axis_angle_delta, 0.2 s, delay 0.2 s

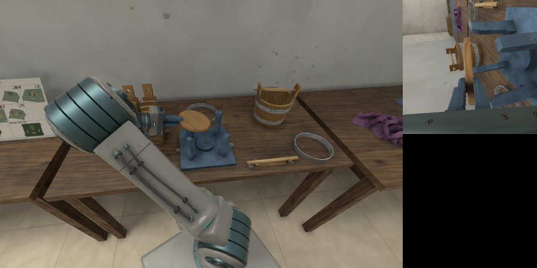R 489 -89 224, -18 -95 -27, 5 26 -96, 12. Base. Camera -7 108 678, 60 -36 -71, -52 -85 0

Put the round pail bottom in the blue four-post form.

position: -0.1 -6.2 -3.3; rotation: -0.05 -0.04 -1.00 7.3; gripper: 0.6
